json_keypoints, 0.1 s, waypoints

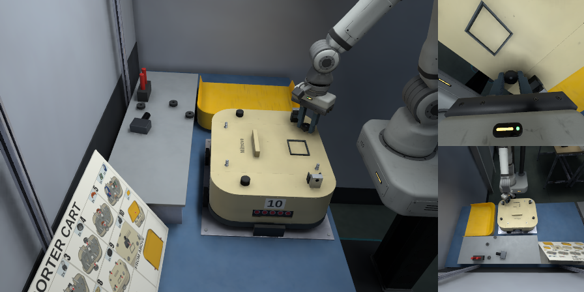R 377 -11 159, 0 0 -100, 75 -66 0, 29. Base. Camera 664 857 769, -3 -78 -63, -100 -1 6
{"arm": {"points": [376.7, -11.2, 279.4, 358.5, 5.3, 159.4, 395.0, -27.0, 159.4]}, "base": [0.0, 0.0, 0.000]}

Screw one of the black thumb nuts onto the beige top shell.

{"arm": {"points": [378.8, -11.8, 277.9, 374.0, -2.9, 157.9, 384.0, -20.1, 157.8]}, "base": [0.2, 0.0, 0.000]}
